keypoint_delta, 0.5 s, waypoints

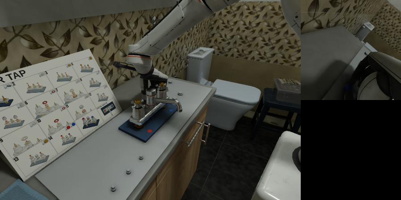R -11 439 742, -1 100 1, 41 0 91, 8, tips 25 44 155, 26 84 156, 9 62 101, -14 57 91, -30 56 82. Base. Camera 453, -1 52 86, 100 2 0

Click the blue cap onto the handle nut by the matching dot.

R498464499507499507495499494t501509497i501492497m500500492r500501492l500502493 B500500500
